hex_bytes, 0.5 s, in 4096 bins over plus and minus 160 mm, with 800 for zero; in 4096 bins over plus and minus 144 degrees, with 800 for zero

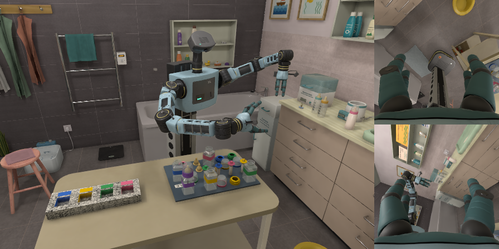R 327 424 984, 83 0 56, 24 91 -35, 112, tips 19 -66 131, 19 66 131, -19 66 131, -19 -66 131. L 583 438 1433, 0 100 0, -30 0 -95, 112, tips 19 66 131, 19 -66 131, -19 -66 131, -19 66 131. Base. Camera 757, 0 42 91, 100 0 0

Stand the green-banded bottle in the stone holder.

706A1A7C967857C64E0008008008008008008008008008008008008008027FB801800800800000800800800800800800800800800800800800800800800
